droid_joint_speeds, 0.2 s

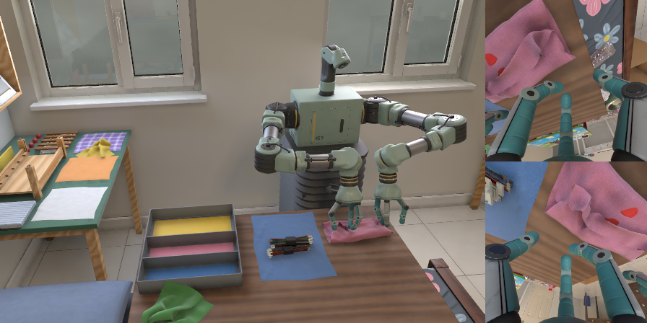R joints 88 21 -91 106 -143 106 142, 518 -40 81, 29 1 -96, -1 100 1, 38, tips 0 -54 146, 11 7 147, -12 7 146. L joints 99 28 -105 111 -131 90 150, 517 102 81, 29 0 -96, -2 100 0, 38, tips 0 54 147, 12 -7 147, -12 -6 147. Torso joints 239. Base. Camera 1656 -543 973, -88 10 -47, 12 99 -2

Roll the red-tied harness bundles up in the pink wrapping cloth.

[0.00, 0.00, 0.00, 0.00, 0.00, 0.00, 0.00, 0.73, 0.000, 0.000, 0.000, 0.000, 0.000, 0.000, 0.000, 0.000, 0.000, 0.00, 0.00, 0.00, 0.00, 0.00, 0.00, 0.00, 0.73, 0.000, 0.000, 0.000, 0.000, 0.000, 0.000, 0.000, 0.000, 0.000, 0.000, 0.000, 0.000, 0.00]
